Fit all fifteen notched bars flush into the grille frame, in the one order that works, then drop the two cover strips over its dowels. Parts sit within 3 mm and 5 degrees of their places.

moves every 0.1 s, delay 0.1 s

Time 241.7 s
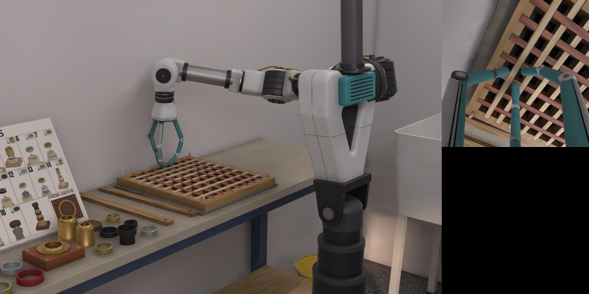C515 R451655785497600505577505437035t500476699i520512700m480512699e542594789

R497482478498482498500
R495486467497473498500
R494492456497463497500
R492496448498456497500
R492498444499452498500
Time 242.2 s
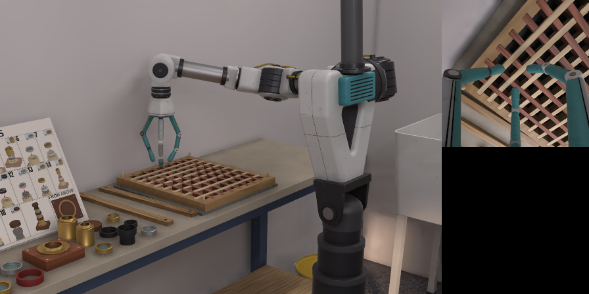C515 R449651773499600501594501467045t500471699i525514700m475514699e537591785

R492499441499450498500
R492499441500450499500
R492499441500450499500
R492499441500450500500
R492500442500450500500
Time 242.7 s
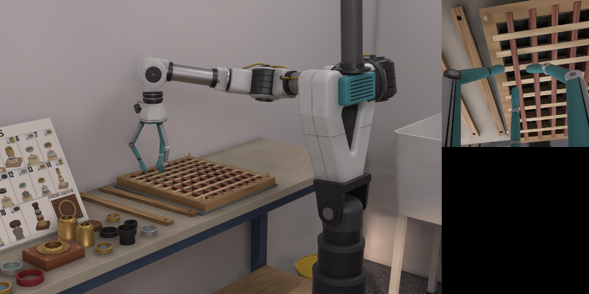C515 R446651751500600501594499533045t500471699i525514700m475514699e530591778

R493507446500453500500e483506478
R494514451499458500500
R495521461499468500500
R497523473500477500500
R498517484500487500500
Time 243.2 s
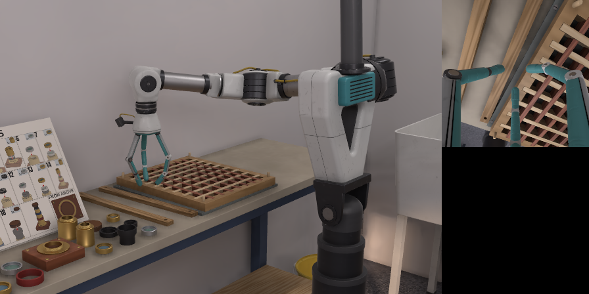C515 R444657733500600500564500576045t500471699i525514700m475514699e524593770

hold
R500503496
hold
hold
hold
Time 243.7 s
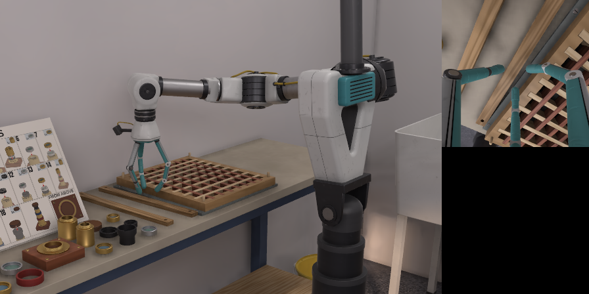C515 R443659731500600500560500580045t500471699i525514700m475514699e524595769

hold
R500499499
hold
R500499500
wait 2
R497505495
R494510492
R493514491
R495514494
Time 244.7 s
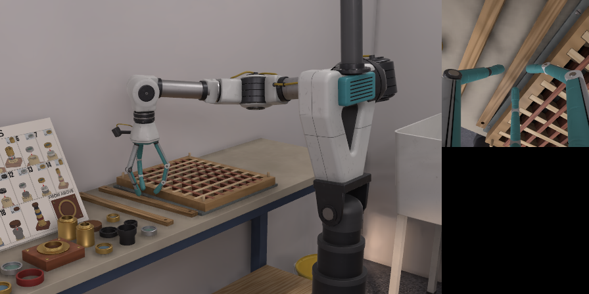C515 R442662730500600500560500580045t500471699i525514700m475514699e523595768

R498511497
R500508498
R500505498
R499503498
R498503496
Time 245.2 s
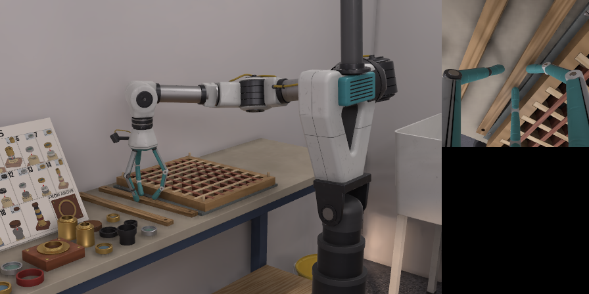C515 R441665730500600500560500580045t500471699i525515699m475515699e522597767

R496503495
R495503493m500499501
R495502493i500498501m500498501
R496501494i500497501m500497501
R498500496m500496500
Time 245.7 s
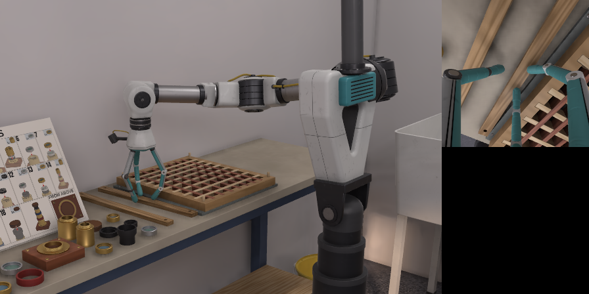C515 R440665728500600501560499580046t500471699i524516700m475517700e521596765

R501497499i501496500m501495500
R504495502
R506493505
R506492506i500501500m500501500
hold
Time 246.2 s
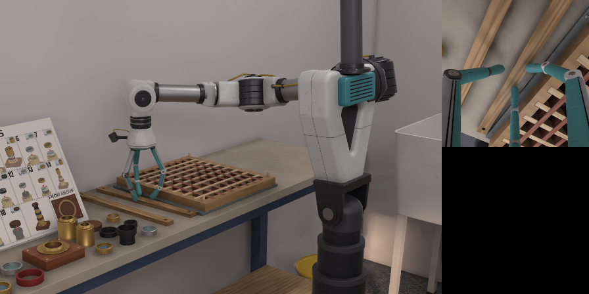C515 R441663730500600500560500580044t500471699i525513700m476513699e522596766

Rm499502500
hold
hold
R502502500500499500500
R503505501500498500500
R503509501
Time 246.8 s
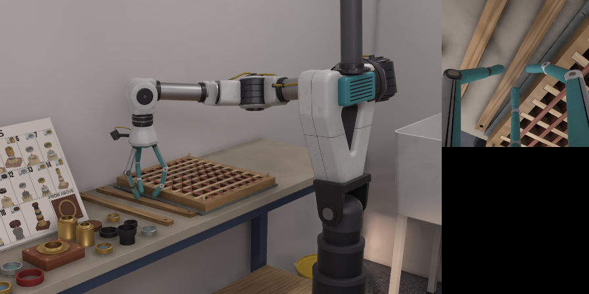C515 R442663730500600500560500580045t500471699i525514700m475514700e523596768

R502510500
R501510499
R501509499
hold
R500504499
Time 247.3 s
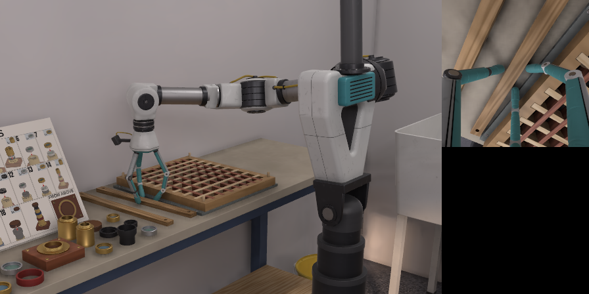C515 R443667731500600500559500581044t500471699i525514700m475514699e523598768

hold
Rt500502500i497499500m502499500
Rt500504500i495498500m504498500
Rt500504500m504498500
Rt500504500i495498500m504498500
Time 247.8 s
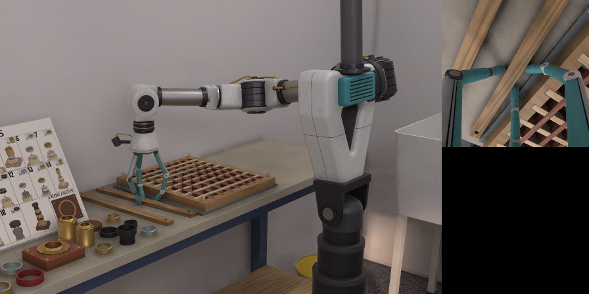C515 R442668731500600500559500581038t500474699i522512700m478512699e523598768

Rt500499500i495497500m504498500
Rt500499500m500500501
Ri495497500m499500500
Ri495497500
Ri495497500
Ri495496500
Rt500502500i498498499m502499500
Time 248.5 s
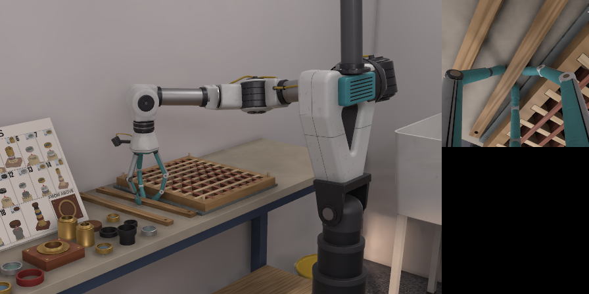C515 R442667731500600500559500581034t500473700i516510700m479512700e523598768

Rt500507498i492495497m509495498
Rt500513496i487491494m515492495
Rt500515495i484489493m515491494
R501498499i489488495m509491496
R501496499t500515496i493487496m504491498
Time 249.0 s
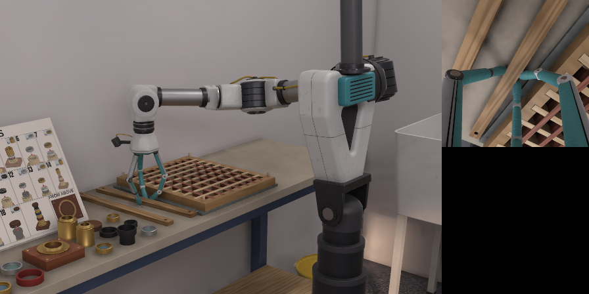C515 R442668731500600500559500581020t500475698i507509697m491509696e523598768

R501492499t500514497i490489496m508492497
R500485499
R500479499
R500473499i494489496m505493497
R500470498
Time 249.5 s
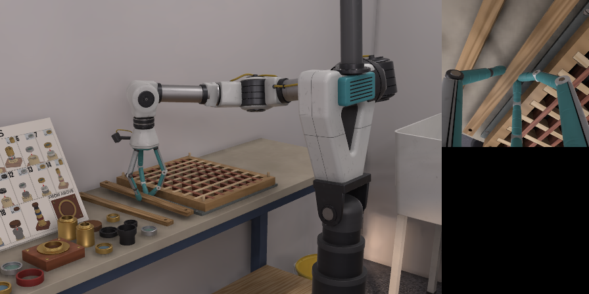C515 R442663731500600500559500581018t500475699i504509697m493508696e523596768

R500471498
R500475498t500515496i495488496
R501483499
R501490499
hold
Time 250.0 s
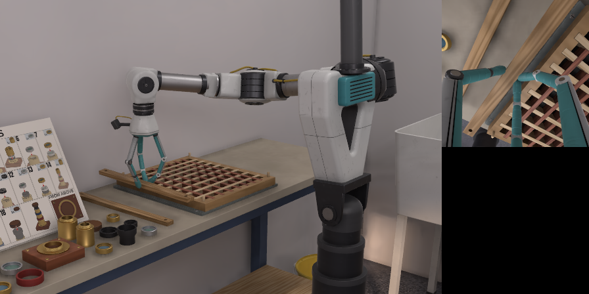C515 R443654731500600500559500581018t500475699i504509697m493508696e523591769

Ri496487496m504492498
hold
hold
R505493502499500500500
R511488507
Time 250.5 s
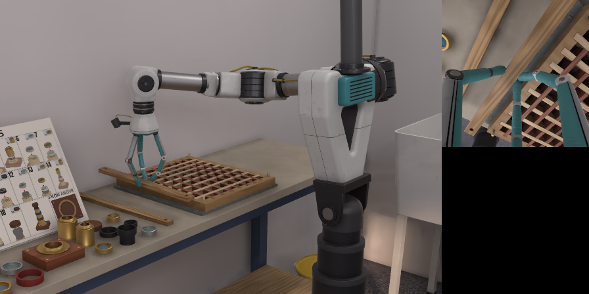C515 R443654731500600500559500581018t500475699i504508697m493508696e523591769

R523487517498500500500i496486496m503492498
R532492524498500500500
R533499524497500500500e529512531
R526505519
R516505511i497485497
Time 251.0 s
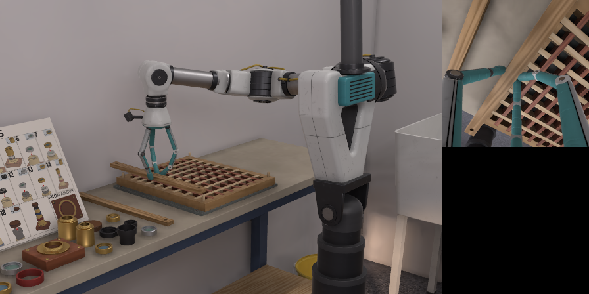C515 R453651739499600497559503581018t500474699i505508697m493508696e532593780

R507504504
hold
Rt500516496i496485496m501492498
hold
hold
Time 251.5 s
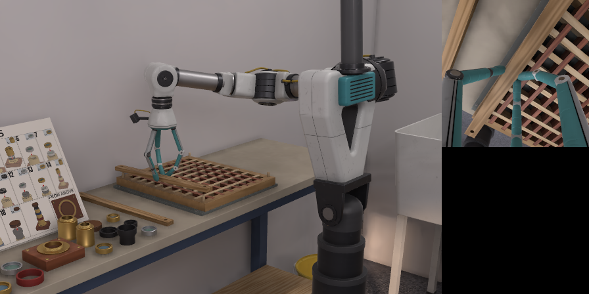C515 R454653740500600496559503581018t500474699i505508697m493507696e533594781

R501500499501502501500
R502501499502503502500
R502502499
R502503499501502502500
R501505499i497485496m501492499
